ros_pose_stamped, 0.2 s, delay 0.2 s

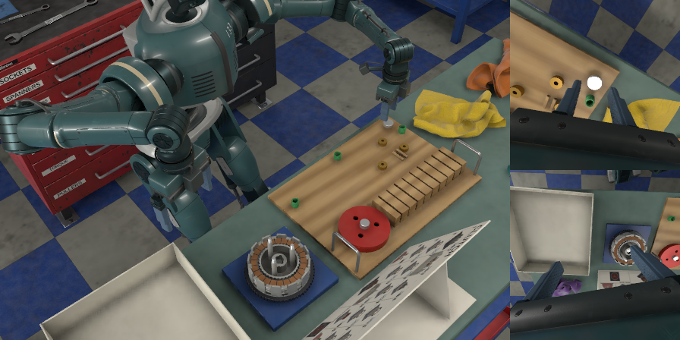R 360 -389 1187, 0 0 -100, 0 100 0, 110. L 465 325 932, 0 0 -100, -1 100 0, 45. Base. Camera 902 -828 2032, -43 51 -74, 81 59 -6
right_pose: {position: {x: 0.3602, y: -0.3891, z: 1.1870}, orientation: {x: 0.000, y: 1.000, z: 0.001, w: 0.000}}
right_gripper: {position: 0.1100}
left_pose: {position: {x: 0.4645, y: 0.3246, z: 0.9320}, orientation: {x: 0.004, y: -1.000, z: 0.002, w: 0.001}}
left_gripper: {position: 0.0446}
base: {forward: 0.0000, left: 0.0000, turn_left: 0.000}

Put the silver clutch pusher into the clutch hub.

left_pose: {position: {x: 0.4650, y: 0.3238, z: 0.9129}, orientation: {x: 0.005, y: -1.000, z: 0.003, w: 0.001}}
base: {forward: 0.0000, left: 0.0001, turn_left: 0.000}
